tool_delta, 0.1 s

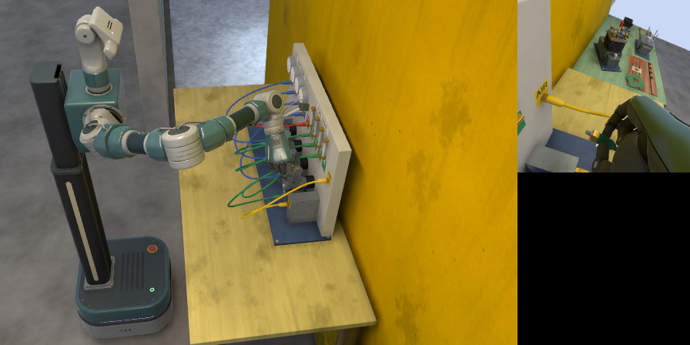R 145 1048 1134, 29 96 5, 4 4 -100, 1, tips 18 36 105, 19 57 107, 7 46 62, -10 43 56, -22 42 50. Base. Camera 1295, 3 68 73, 100 -5 0

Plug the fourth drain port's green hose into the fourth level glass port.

R525482526504501491499t503519489i504483488m500500500r500500500l501500500 B500500500
